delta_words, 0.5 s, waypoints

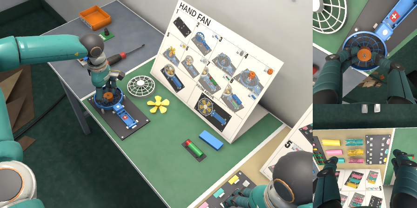R 174 600 155, 0 100 0, -65 0 76, 126, tips 0 -75 146, 12 74 147, -12 74 147. L -213 778 655, 2 100 1, -28 2 -96, 24, tips 0 21 145, 12 -20 147, -12 -20 146. Base. Camera 814, -4 79 62, 100 5 0

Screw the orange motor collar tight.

R right 0 L up 1 tipaway 0 open 10t500506500i500494500m500494500 B500500500
